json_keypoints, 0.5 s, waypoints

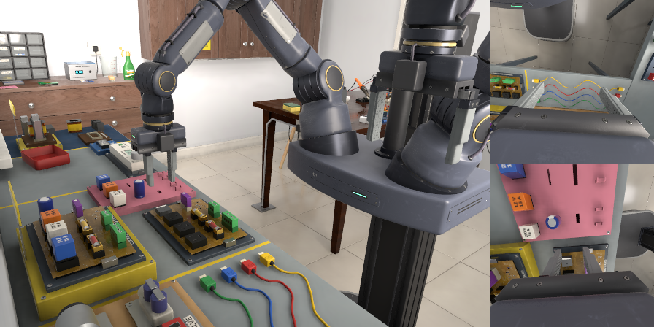R 527 -228 77, 0 0 -100, -100 2 0, 42. L 361 255 265, 0 0 -100, 0 100 0, 110. Base. Camera 855 522 414, -57 -75 -35, -80 60 3
{"right": {"points": [526.8, -228.7, 197.3, 557.8, -228.8, 77.3, 496.2, -227.7, 77.2]}, "left": {"points": [361.6, 255.2, 384.9, 361.4, 320.3, 265.0, 361.4, 190.3, 264.9]}, "base": [0.0, 0.0, 0.000]}

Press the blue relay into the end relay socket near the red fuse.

{"right": {"points": [613.3, -385.8, 187.4, 644.5, -385.9, 67.5, 582.8, -384.9, 67.3]}, "left": {"points": [361.6, 254.9, 385.0, 361.3, 320.0, 265.0, 361.3, 190.0, 265.0]}, "base": [0.2, 0.0, 0.000]}
